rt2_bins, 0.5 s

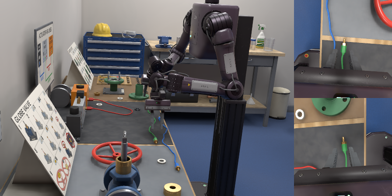R 333 -169 71, 11 -28 -95, -99 -2 -11, 29. L 349 358 70, 1 30 -95, 100 -2 0, 29. Base. Camera 578 1831 627, -11 -95 -28, -99 10 5

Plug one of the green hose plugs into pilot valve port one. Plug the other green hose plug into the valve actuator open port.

0 131 126 107 123 149 135 188 131 133 102 130 128 127 188 128 128 128
